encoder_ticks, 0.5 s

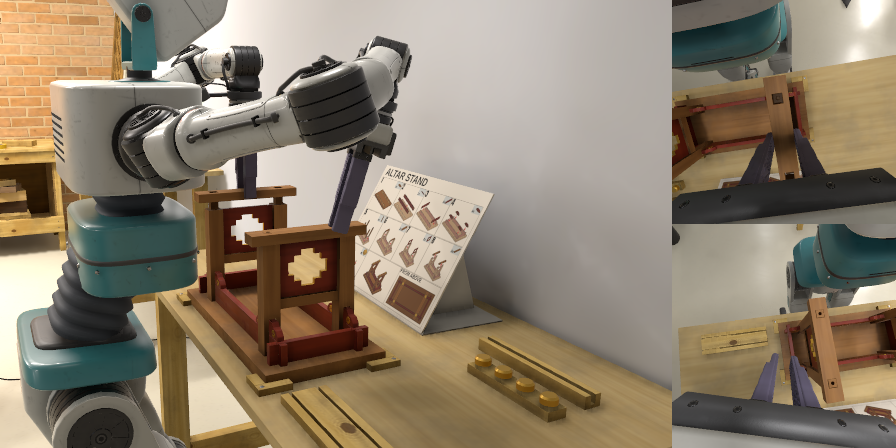R joints 121 66 -102 117 -56 105 71, 309 -279 259, -26 8 -96, 29 96 0, 21. L joints 115 37 -88 128 -64 91 91, 296 110 248, 0 0 -100, 2 100 0, 35. Torso joints 339. Base. Camera -170 -1189 494, 45 86 -22, 89 -46 1
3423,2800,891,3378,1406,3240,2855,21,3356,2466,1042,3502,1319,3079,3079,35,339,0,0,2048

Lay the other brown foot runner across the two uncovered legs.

3423,2799,891,3378,1406,3240,2855,21,3355,2460,1042,3501,1318,3077,3083,25,339,0,0,2048
